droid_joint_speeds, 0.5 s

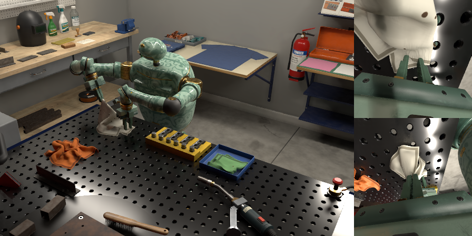R joints 112 55 -68 119 -99 106 -55, 453 -160 146, 0 42 -91, -100 1 0, 3. L joints 111 17 -89 111 130 -110 23, 440 15 19, 0 0 -100, -96 28 0, 22. Torso joints 172. Base. Camera 1786 1235 1026, -74 -49 -47, -56 83 1

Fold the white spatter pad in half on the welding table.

[0.00, 0.00, 0.00, 0.00, 0.00, 0.00, 0.00, 0.95, 0.13, -0.03, 0.03, -0.04, 0.14, -0.03, 0.01, 0.51, 0.000, 0.000, 0.000, 0.000]
